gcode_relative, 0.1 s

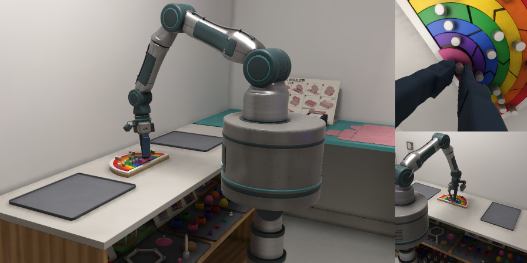R 513 -281 807, -10 4 -99, 38 -92 -7, 10. Base. Camera 86 1472 1332, 11 -97 -23, -99 -12 2

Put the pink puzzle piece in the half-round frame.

G91 G1 X0.7 Y-0.2 Z-0.3 A0.0 B0.0 C0.0 S7.9
